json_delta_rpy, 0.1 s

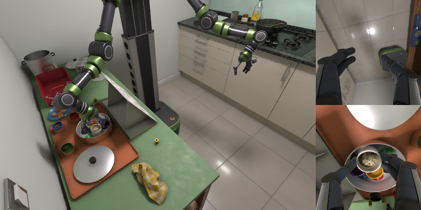R 422 -639 942, 0 0 -100, -23 -97 0, 50, tips 0 -33 145, 12 34 147, -12 33 147. L 630 358 975, 0 0 -100, -31 -95 0, 60, tips 0 39 145, 12 -38 147, -12 -38 147. Base. Camera 1124 -684 1627, -62 41 -67, 60 80 -6

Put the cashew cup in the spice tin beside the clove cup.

{"right": {"position": {"x": 0.3, "y": 0.0, "z": -6.3}, "grip": 0.28}, "left": {"grip": 0.48}}
